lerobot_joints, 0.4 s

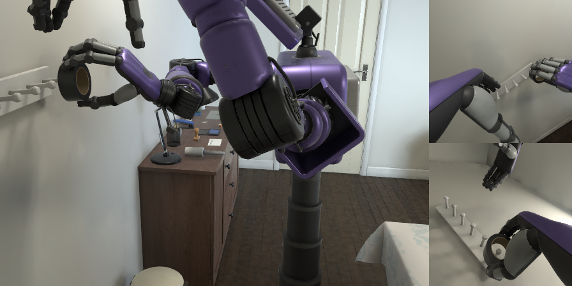R joints 96 -8 -91 100 -23 -85 75, 718 346 603, 96 23 -17, 9 35 93, 106, tips 27 15 218, 37 146 219, 7 149 220, -22 141 213, -48 144 191. L joints 141 74 -75 100 -82 104 -151, 541 604 774, 17 -7 -98, -98 4 -17, 168, tips 26 19 216, 37 -182 218, 7 -183 219, -22 -184 213, -49 -181 180. Torso joints 479. Camera 130 1539 841, 14 -94 -32, -99 -15 1
{"right_j1.pos": 95.7, "right_j2.pos": -8.3, "right_j3.pos": -91.3, "right_j4.pos": 100.3, "right_j5.pos": -23.2, "right_j6.pos": -84.6, "right_j7.pos": 74.8, "right_grip.pos": 63, "right_thumb_x.pos": 27.0, "right_thumb_y.pos": 15.3, "right_thumb_z.pos": 217.8, "right_index_x.pos": 36.6, "right_index_y.pos": 146.0, "right_index_z.pos": 219.3, "right_middle_x.pos": 6.9, "right_middle_y.pos": 149.2, "right_middle_z.pos": 219.6, "right_ring_x.pos": -21.7, "right_ring_y.pos": 140.8, "right_ring_z.pos": 212.8, "right_little_x.pos": -47.7, "right_little_y.pos": 144.1, "right_little_z.pos": 191.2, "left_j1.pos": 141.1, "left_j2.pos": 73.8, "left_j3.pos": -74.7, "left_j4.pos": 100.2, "left_j5.pos": -82.5, "left_j6.pos": 104.1, "left_j7.pos": -151.4, "left_grip.pos": 100, "left_thumb_x.pos": 26.4, "left_thumb_y.pos": 18.6, "left_thumb_z.pos": 216.2, "left_index_x.pos": 36.8, "left_index_y.pos": -182.4, "left_index_z.pos": 218.3, "left_middle_x.pos": 7.0, "left_middle_y.pos": -183.0, "left_middle_z.pos": 219.2, "left_ring_x.pos": -21.9, "left_ring_y.pos": -184.0, "left_ring_z.pos": 212.7, "left_little_x.pos": -49.0, "left_little_y.pos": -180.8, "left_little_z.pos": 180.0, "t1.pos": 479.3}

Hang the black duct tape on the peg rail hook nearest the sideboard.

{"right_j1.pos": 94.9, "right_j2.pos": -6.9, "right_j3.pos": -91.9, "right_j4.pos": 95.2, "right_j5.pos": -25.0, "right_j6.pos": -78.6, "right_j7.pos": 78.2, "right_grip.pos": 54, "right_thumb_x.pos": 27.4, "right_thumb_y.pos": 43.4, "right_thumb_z.pos": 215.8, "right_index_x.pos": 35.9, "right_index_y.pos": 130.5, "right_index_z.pos": 218.4, "right_middle_x.pos": 6.8, "right_middle_y.pos": 137.9, "right_middle_z.pos": 218.2, "right_ring_x.pos": -21.7, "right_ring_y.pos": 140.7, "right_ring_z.pos": 212.8, "right_little_x.pos": -47.7, "right_little_y.pos": 144.1, "right_little_z.pos": 191.2, "left_j1.pos": 141.2, "left_j2.pos": 73.8, "left_j3.pos": -74.6, "left_j4.pos": 100.2, "left_j5.pos": -82.4, "left_j6.pos": 104.2, "left_j7.pos": -151.4, "left_grip.pos": 100, "left_thumb_x.pos": 26.4, "left_thumb_y.pos": 18.6, "left_thumb_z.pos": 216.2, "left_index_x.pos": 36.8, "left_index_y.pos": -182.4, "left_index_z.pos": 218.3, "left_middle_x.pos": 7.0, "left_middle_y.pos": -183.0, "left_middle_z.pos": 219.2, "left_ring_x.pos": -21.9, "left_ring_y.pos": -184.0, "left_ring_z.pos": 212.7, "left_little_x.pos": -49.0, "left_little_y.pos": -180.8, "left_little_z.pos": 180.0, "t1.pos": 479.2}
